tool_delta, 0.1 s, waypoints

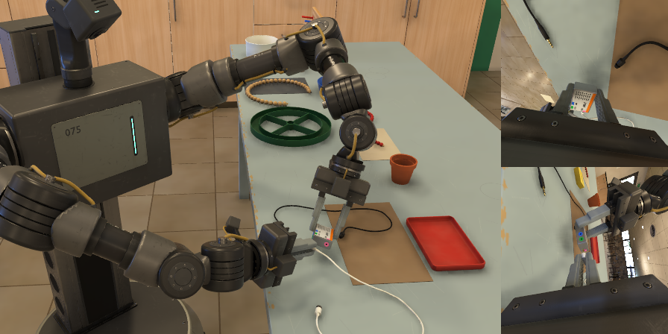R 113 629 798, 76 28 59, 25 -96 13, 7. L 157 644 878, -31 87 -38, 94 22 -26, 39. Camera 696, 0 49 87, 100 0 0

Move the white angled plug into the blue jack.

R516500492501472500493 L500498500498500493461
